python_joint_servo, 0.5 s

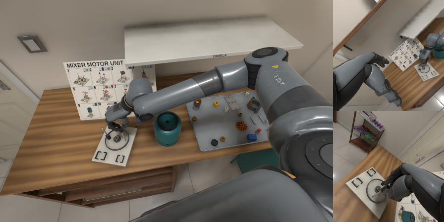R joints 68 49 -88 113 63 -32 12, 484 51 1045, 1 4 -100, 27 96 4, 8, tips 17 35 123, 25 61 125, 6 58 124, -14 43 56. L joints 15 89 44 124 110 -103 25, 390 328 1487, 0 1 -100, -94 34 0, 96, tips 17 13 122, 29 -106 123, 6 -107 125, -18 -107 121. Torso joints 844. Base. Head -20 54. Camera 119 -25 1590, 56 -20 -80, -34 -94 0
right.servo_j([1.184, 0.849, -1.537, 1.974, 1.103, -0.566, 0.218])
right.gripper.move(0.008)
right.move_thumb(0.017, 0.035, 0.123)
right.move_index(0.025, 0.061, 0.125)
right.move_middle(0.006, 0.058, 0.124)
right.move_ring(-0.014, 0.043, 0.056)
left.servo_j([0.260, 1.547, 0.766, 2.170, 1.916, -1.800, 0.437])
left.gripper.move(0.096)
left.move_thumb(0.017, 0.013, 0.122)
left.move_index(0.029, -0.106, 0.123)
left.move_middle(0.006, -0.107, 0.125)
left.move_ring(-0.018, -0.107, 0.121)
torso.move(0.844)
base.move(0.000, 0.000, 0.000)
head.move(-0.343, 0.935)

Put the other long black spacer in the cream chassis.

right.servo_j([1.100, 0.782, -1.569, 1.875, 1.023, -0.511, 0.201])
right.gripper.move(0.000)
right.move_thumb(0.019, 0.054, 0.116)
right.move_index(0.024, 0.049, 0.120)
right.move_middle(0.006, 0.050, 0.120)
right.move_ring(-0.013, 0.043, 0.057)
